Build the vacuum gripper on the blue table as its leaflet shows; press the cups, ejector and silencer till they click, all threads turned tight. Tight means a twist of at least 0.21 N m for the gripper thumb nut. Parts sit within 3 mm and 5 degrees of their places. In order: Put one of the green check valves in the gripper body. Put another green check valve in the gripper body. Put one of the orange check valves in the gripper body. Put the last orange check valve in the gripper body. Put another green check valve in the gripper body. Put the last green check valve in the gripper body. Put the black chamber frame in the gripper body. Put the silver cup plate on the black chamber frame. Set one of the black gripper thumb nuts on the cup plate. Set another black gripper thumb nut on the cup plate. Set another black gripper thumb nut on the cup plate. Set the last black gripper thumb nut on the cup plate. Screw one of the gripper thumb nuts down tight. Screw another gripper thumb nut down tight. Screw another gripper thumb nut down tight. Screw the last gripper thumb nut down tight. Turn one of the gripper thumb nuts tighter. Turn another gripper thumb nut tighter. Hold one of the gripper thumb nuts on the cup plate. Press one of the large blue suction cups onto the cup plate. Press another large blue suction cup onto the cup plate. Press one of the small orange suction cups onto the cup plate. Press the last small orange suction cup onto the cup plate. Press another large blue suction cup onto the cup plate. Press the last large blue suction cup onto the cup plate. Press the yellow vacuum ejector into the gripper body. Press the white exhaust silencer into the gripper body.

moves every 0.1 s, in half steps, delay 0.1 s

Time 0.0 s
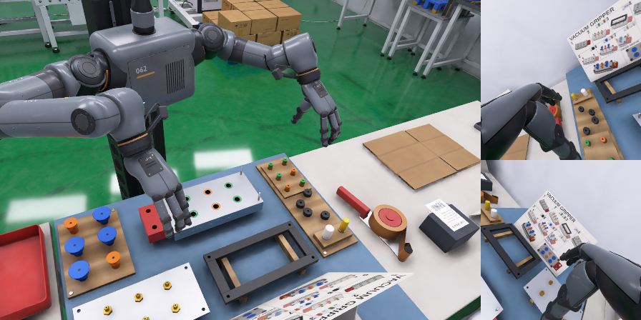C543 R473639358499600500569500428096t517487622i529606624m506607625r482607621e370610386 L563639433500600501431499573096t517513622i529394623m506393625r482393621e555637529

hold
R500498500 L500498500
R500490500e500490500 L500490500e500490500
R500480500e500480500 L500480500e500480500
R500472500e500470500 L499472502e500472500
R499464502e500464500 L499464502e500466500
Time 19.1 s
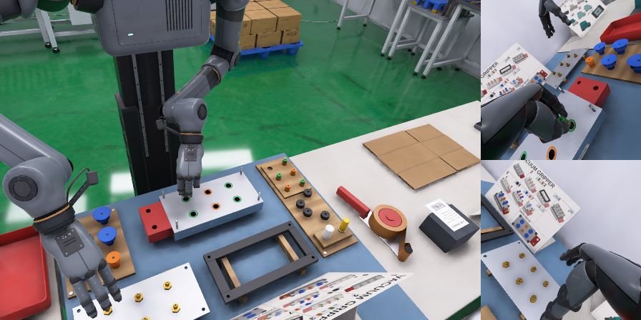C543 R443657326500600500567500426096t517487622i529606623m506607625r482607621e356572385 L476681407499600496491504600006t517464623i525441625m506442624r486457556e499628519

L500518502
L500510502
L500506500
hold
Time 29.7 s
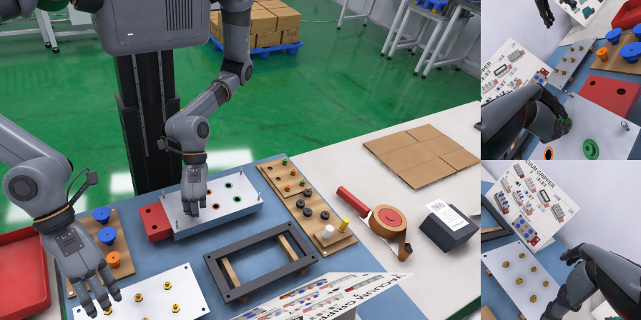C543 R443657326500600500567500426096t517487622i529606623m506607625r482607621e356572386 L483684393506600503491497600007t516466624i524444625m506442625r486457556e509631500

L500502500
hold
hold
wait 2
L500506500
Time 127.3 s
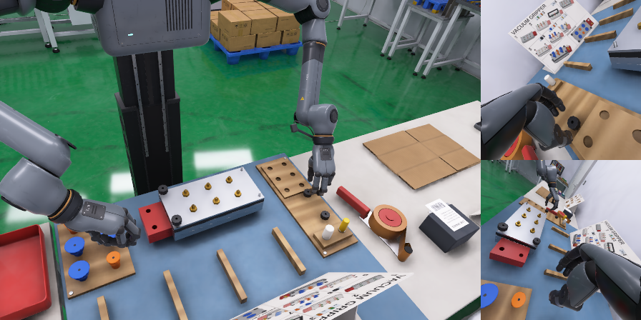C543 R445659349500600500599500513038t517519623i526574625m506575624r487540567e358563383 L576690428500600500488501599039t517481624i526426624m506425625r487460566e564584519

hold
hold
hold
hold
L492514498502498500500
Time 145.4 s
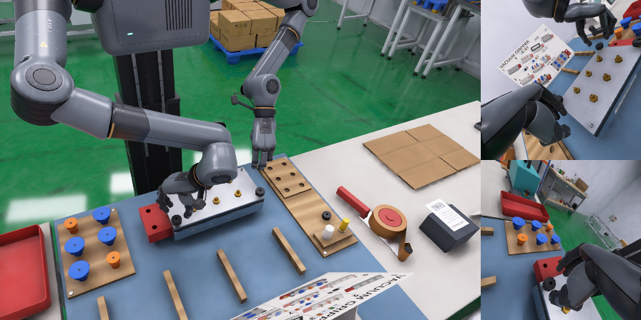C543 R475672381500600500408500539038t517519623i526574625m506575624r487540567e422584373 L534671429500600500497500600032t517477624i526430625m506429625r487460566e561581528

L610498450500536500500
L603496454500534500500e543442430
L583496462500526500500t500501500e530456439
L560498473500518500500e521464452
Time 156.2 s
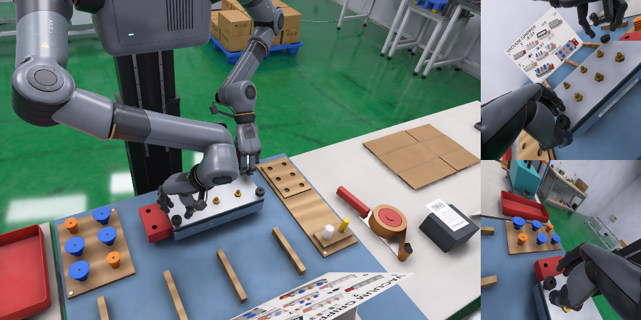C543 R475672381500600500408500539038t517519623i526574625m506575624r487540567e422584373 L518679435499600500449499586040t517481624i526425625m506425625r487460567e526609541

L498500500500390498500
L500500498500388500500e359564443
L502500499500396500500
L502500500500434498500
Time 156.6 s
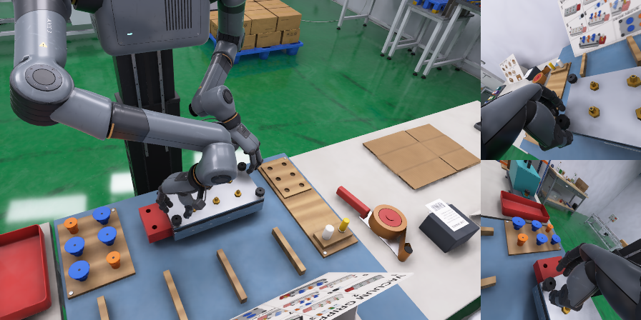C543 R474672381500600500408500539038t517519623i526574625m506575624r487540567e422584373 L518679435499600499403499524040t517481624i526425625m506425625r487460567e497622531

hold
L500500502
hold
hold
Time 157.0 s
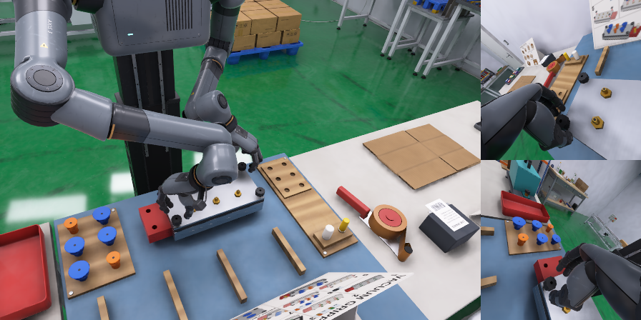C543 R475672381500600500408500539038t517519623i526574625m506575624r487540567e422584373 L518679435500600499401500514040t517481624i526425625m506425625r487460567e493623528

hold
hold
R496512493
R494526488 L498500501t500497500i500503500m500503500
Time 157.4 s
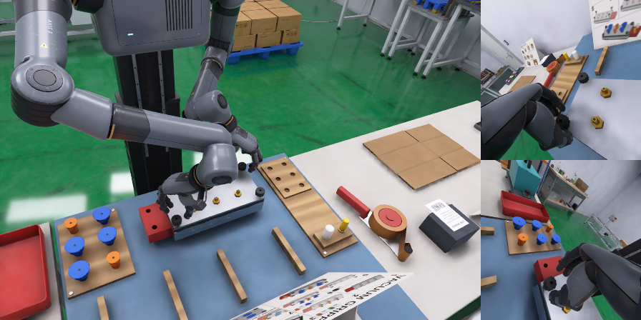C543 R474673380500600500408500539038t517519623i526574625m506575624r487540567e422584373 L518679435500600500401500514040t517481624i526425625m506425625r487460567e493623528

R496532491 Lt500494500i500505500m500506500
R499530496 Li500505500
R500520500 Lt500495500i500505500m500506500
Lt500496500i500505500m500506500
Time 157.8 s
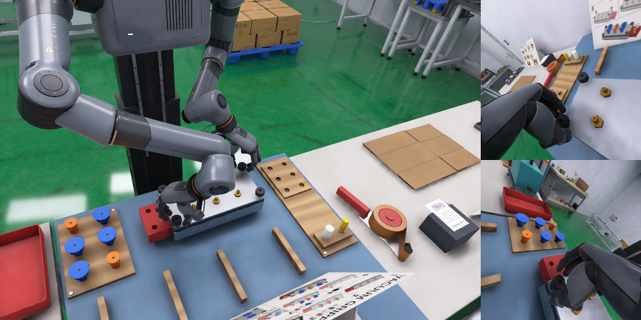C543 R474679379500600500408500539038t517519623i526574625m506575624r487540567e423587374 L517679435500600500401500514028t517476624i526431625m506431625r487460567e493623528

Lt500496500i499505500m500506500
Rt500504500i500497500m500498500 Lt500496500i499505500m500506500
Rt500506500i500495500m500496500 Lt500495500i499506500m500501500
Ri500495500m500496500 Lt500496499i500502499m500503499
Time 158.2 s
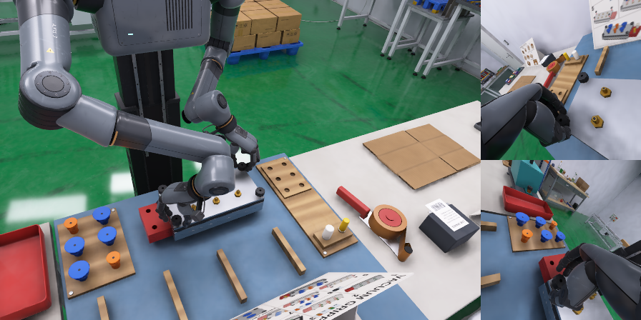C543 R474679379500600500408500539033t517522623i526572625m506573624r487540567e423587374 L518679435500600499401500514021t517473624i525435625m506435626r487460567e493623528

Rt500504500i499495500m500496500 Lt501489497i500505498m500506497r500500497
Rt500504500i499495500m500496500 Lt502483495i499508497m500509496
Ri499495500m500496500 Lt501487496i499507498m500507497r500500497
Rt500504500i499494500m500496500 Lt501486496i499508498m500508497r500500497
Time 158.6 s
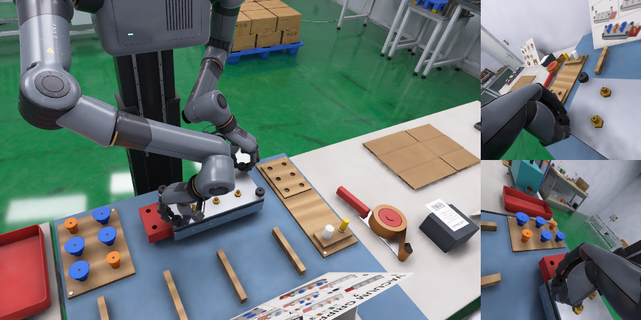C543 R474679379500600500408500539023t517527624i525566625m506568624r487540567e423587374 L517679435500600500401500514019t517471623i525436625m506436625r487460564e493623528

Rt500499500i499494500m500496500 Lr500500497
Ri500499500m500496501 Lr500500497
Rt500502500i500497499m500501500
Rt501510498i500494498m500498499r500500498 Lr500500497
Rt501517495i499491497m500495497r500500497
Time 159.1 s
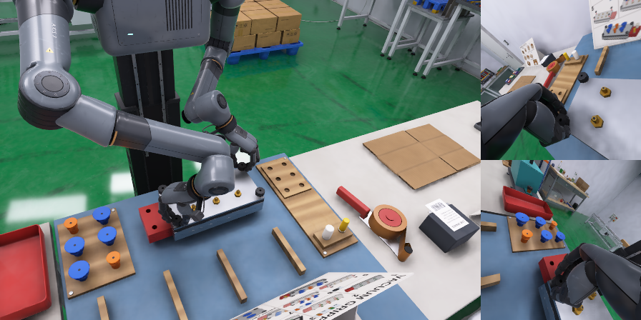C543 R474679379500600500408500539022t517526624i525564625m506566625r487540567e423587374 L517679435500600500401500514019t517471623i525436625m506436625r487460561e493623528

Rt501515496
Ri499491497m500494498r500500497 Lr500499498
Rr500500497
hold
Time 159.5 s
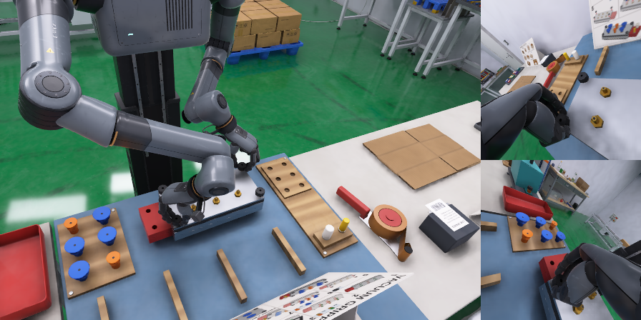C543 R474679379500600500408500539019t517528623i525563625m506565624r487541563e423587374 L517679435500600500401500514019t517472623i525436625m506436625r487459557e493623528

Rr500500497 Lr500499499
hold
hold
R498500501500548500500r500501497 L500498500500548500500
R498500501500596500500 L498498501500596500500e611458569
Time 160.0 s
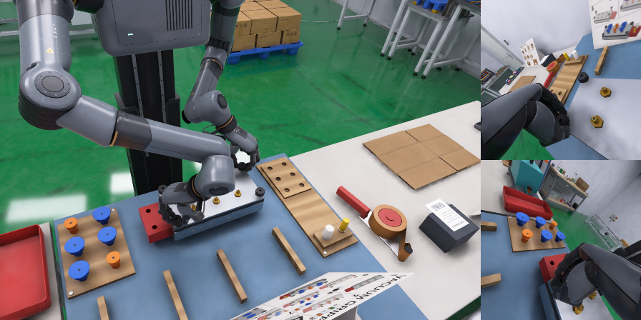C543 R474679379500600499414500551019t516528623i525563625m506565624r487541559e421588374 L517679435500600500404500527019t517472623i525436625m506436625r487458556e497622531

R499500504502616500500e442512495 L498498501500616500500t502485496m500508497r500499500
R499500504502618500500t503516496i499491498m500494498r500501499 L498500501500618500500t502483495i499509497m500509496
R499500504500618498500t503518495i499490497m500493497r500501499 L495498503500618500500t502481494i499510497m500510496e667412516
R499500504500616498500t503520494i499489497 L495498503500618500500
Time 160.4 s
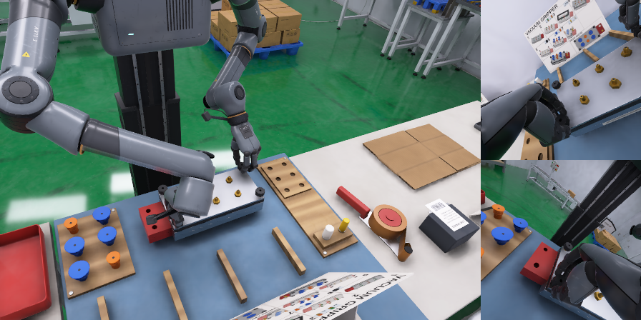C543 R473679379499600499483501599019t516528623i525563625m506564624r487542557e406591373 L517679435501600500458500591018t517471623i525436624m506436625r486457556e530607541

R499500504500616498500m500493497r500501499e398498507 L493500503500618502500
R499500504500614498500 L495500503501616502500m500511496
R499498504502598499500 L497498505501598502500e611410413
R499498504503582497500 L497498503501582502500e573432423
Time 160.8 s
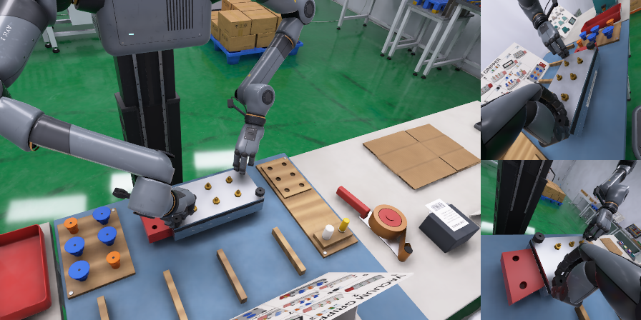C543 R473679380499600500560501580018t516528623i525563625m506564624r486543556e385590376 L517680435501600500538499592018t516472623i525437624m506436625r486457556e560585526

R499500504500572498500 L497498503501572502500e557444423
R501498504499548498500 L499498506500548502500
R501498504
R501498504500502500500
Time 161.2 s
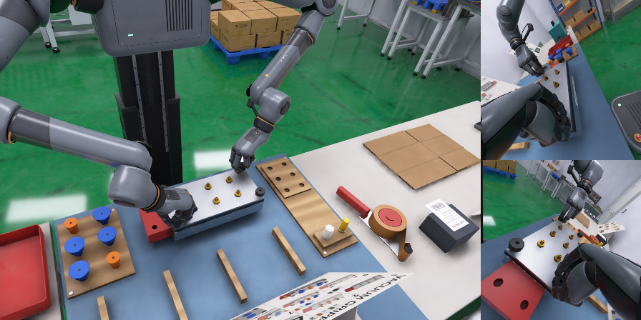C543 R473679380500600500585500553018t516528623i525562625m506564624r486543556e377590379 L518679436500600500568500573018t516472623i525437624m506437625r486457556e568577515

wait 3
Lt504480494
hold
hold
R501500502498524500500e479518520 L499500504500526498500e514484466
